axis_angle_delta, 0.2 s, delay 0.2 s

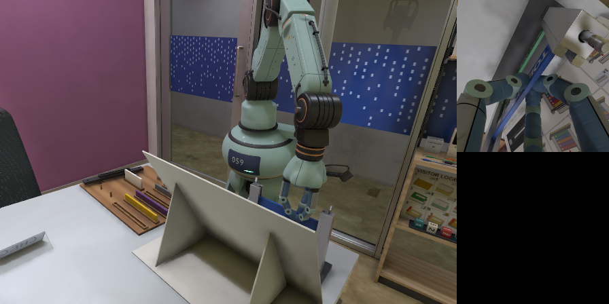R 414 331 140, -1 -1 -100, 99 -12 -1, 1, tips 0 -13 146, 5 3 146, -5 3 145. Base. Camera 994 461 491, -82 -47 -34, -52 85 7

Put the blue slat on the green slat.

position: 0.1 0.0 -5.8; rotation: 0.59 -0.79 0.16 0.2; gripper: 1.3; thumb: 0.0 1.8 -1.0; index: -2.1 -1.2 -1.7; middle: 2.1 -1.2 -1.6
